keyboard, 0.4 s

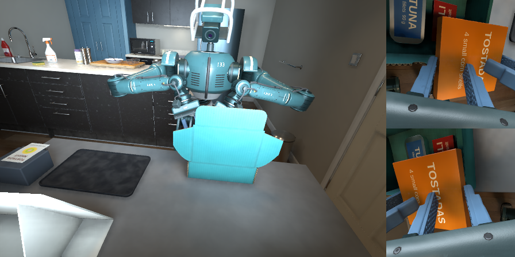R 22 351 657, 35 90 -26, -93 36 -2, 38. L 110 352 658, -42 88 -21, -90 -39 18, 38. Base. Camera 477, 2 46 89, 100 -5 0

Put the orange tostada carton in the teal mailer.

R> x2 L> x2 B -4 16 0.0
